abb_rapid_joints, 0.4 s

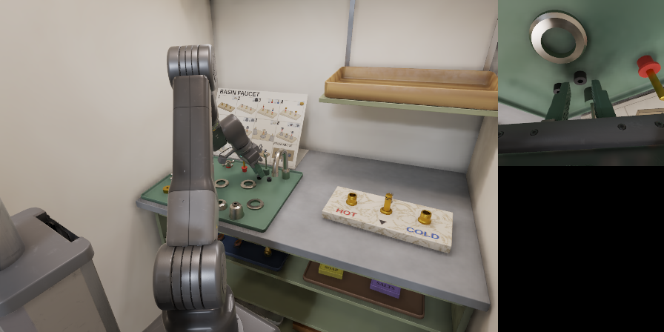R joints -36 50 80 -36 42 87, 638 248 35, 40 -19 -90, 43 90 -1, 28. Torso joints 438. Camera -201 -345 609, 70 53 -47, 58 -81 -6
MoveAbsJ [-36.0,50.4,80.3,-35.6,41.9,86.5], vmax, fine, tool0;
g_MoveTo 28.0;
Set_torso [438.2];

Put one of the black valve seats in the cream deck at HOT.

MoveAbsJ [-35.9,51.2,80.8,-36.3,40.6,87.5], vmax, fine, tool0;
